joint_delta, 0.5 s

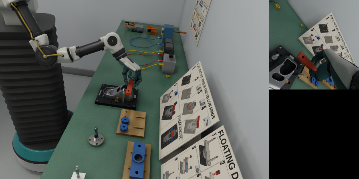R joints 19 24 90 -2 -77 13, 509 -460 963, -9 -27 -96, 94 -34 1, 19, tips 16 29 124, 24 63 125, 6 63 125, -10 41 57, -22 41 52. Torso joints 442. Base. Camera 278 -1220 1511, 26 77 -59, 96 -25 10

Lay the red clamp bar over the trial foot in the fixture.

R478401543404475500485t501520494i499491497m500490496r499502499l500501498 B500500500
